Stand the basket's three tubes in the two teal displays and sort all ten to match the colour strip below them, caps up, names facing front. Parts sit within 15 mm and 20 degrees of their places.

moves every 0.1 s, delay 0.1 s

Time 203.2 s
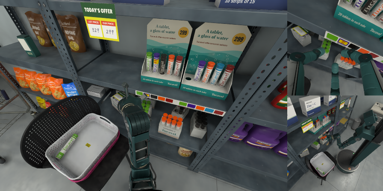C543 R492614359525557578592510463042t500463653i522513653m478513652e498644282 E509543

R454525491489495508500
R454526491489495508500
R454526490489496508500
R454525490489496508500
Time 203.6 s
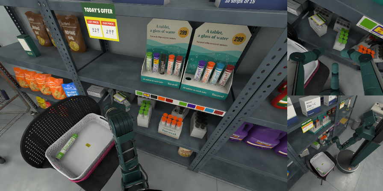C543 R469627354512574567593515466042t500463653i522513653m478513652e489645278 E509543

R454525490488495508500
R454526491488495508500
R454526491489495508500
R454526490489496508500
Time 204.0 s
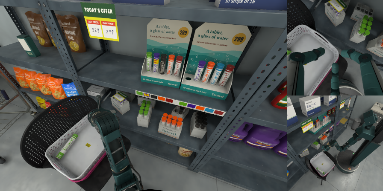C543 R448639349499585553593520469042t500463653i522513653m478513652e484645276 E509543

R454525490489496508500
R454525491489495508500
R454526491489495508500
R455526491489496508500
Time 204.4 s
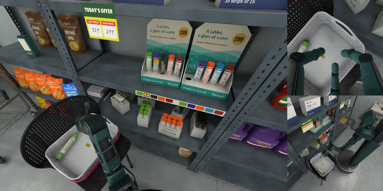C543 R428651345486592538592526471042t500463653i522513653m478513652e480644275 E509543

R455526491489496508500
R454526491489495508500
R455525491490496508500
R459523492491496508500
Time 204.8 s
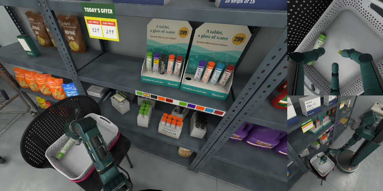C543 R408662340474594521591531472042t500463653i522513653m478513652e475642276 E509543

R468518494492497506500
R478512496494498505500
R489505498
R497502499
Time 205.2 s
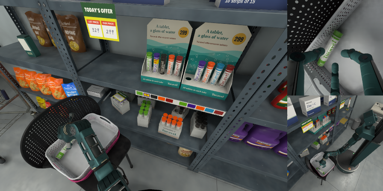C543 R397668338468594511590534472042t500463653i522513653m478513652e472640277 E509543

hold
hold
R496505499t500504500i507504500m493504500
R491512498
R492515498
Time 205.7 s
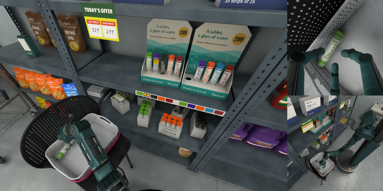C543 R396669337467594512589535472045t500465653i525514653m475514652e471640277 E509543

R495515499
R498514499
R500513499
R501512499
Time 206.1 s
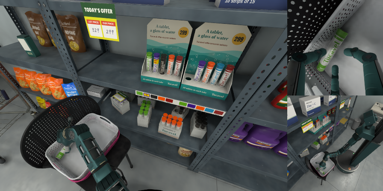C543 R394675337467594512589535472049t500467653i529517653m471516652e471640276 E509543

R502509499
R505505499
R509501498
R511499497
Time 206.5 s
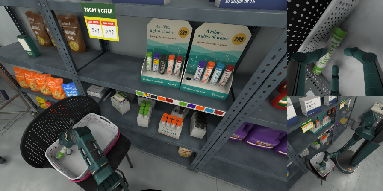C543 R395679336467594512589535472050t500467653i529517653m471517652e473642275 E509543

R511500496
R510501497
R510500497
R507497498t500500499
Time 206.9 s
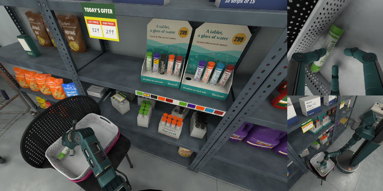C543 R400679335467594512589535472050t500467653i529517653m471517652e476644273 E509543

R502493499
R497493501
R493495502
R491499503t500500501
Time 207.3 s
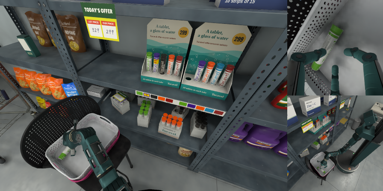C543 R401677335467594512589535472050t500467652i529517653m471517652e476644273 E509543

R491503503
R495506501
R500507500
R506505499
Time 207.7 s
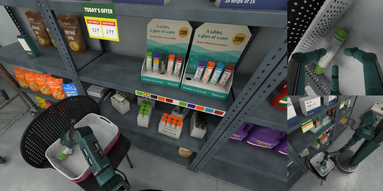C543 R397678335467594512590535472050t500467653i529517653m471517652e474642274 E509543

R509502498
R511500497
R511500496
R510500496
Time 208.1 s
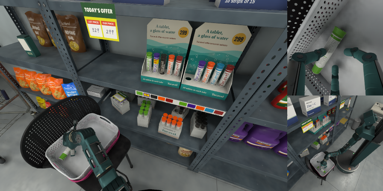C543 R401679335467594512589535472050t500467653i529517653m471517652e477644272 E509543

R510501497t500500499
R506501498
R502500499
R501496500
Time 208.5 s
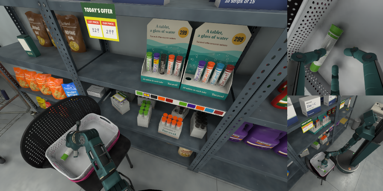C543 R404679333467594512589535472050t500466652i529517653m471517652e479645271 E509543

R500492500500499499500
R493491502499500496500
R486494504497500492500
R484495505497500491500
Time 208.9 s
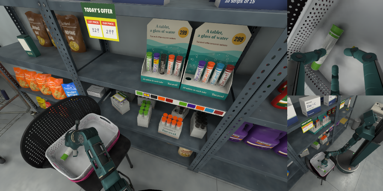C543 R404676334469595511590533472050t500467652i529517653m471517652e477644272 E509543

R486496504498500492500
R493497502499500495500
hold
R500500500
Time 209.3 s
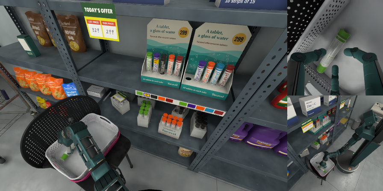C543 R399675335480598508593521471050t500467652i529517653m471517652e469639278 E509543

hold
R500500501500500501500
R502500502501500503500
R504501503501501505500
R506502503502501507500
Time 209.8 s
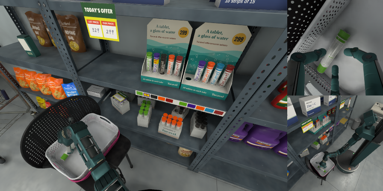C543 R399675336479597508593523471050t500467652i529517653m471517652e470639278 E509543

R506503504503501508500
R505505504502501506500
R503507503501501504500
R501509501
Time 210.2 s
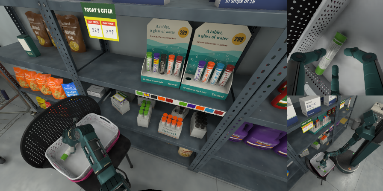C543 R401676337469594512590533471050t500467652i529517653m471517652e475642275 E509543

R502508499
R507504497
R513500496
R516499495t500500501
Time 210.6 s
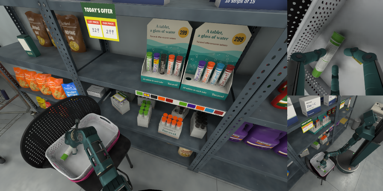C543 R402679337468594512589534470050t500467652i529517653m471517652e477643273 E509543

R516500495
R515501495
R514502495
R510498496
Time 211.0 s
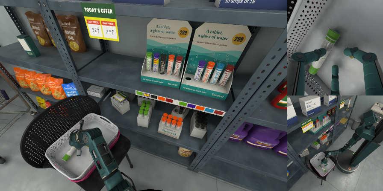C543 R409679335467594512589535470050t500466653i529517653m471517652e481646270 E509543

R503494499
R496492502
R490494503
R487499504
